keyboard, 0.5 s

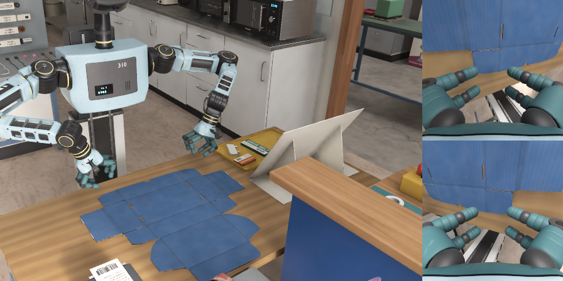R -337 803 1249, 35 91 24, -75 42 -51, 40, tips 19 -28 112, 19 28 113, -19 28 113, -19 -28 113. L -33 804 1455, -35 91 -23, -75 -42 -51, 40, tips 19 28 113, 19 -28 112, -19 -28 112, -19 28 112. Base. Camera 890, 2 45 89, 100 -3 0

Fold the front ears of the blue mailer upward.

R> a4 f73 w7 L> a5 f72 w5 x1
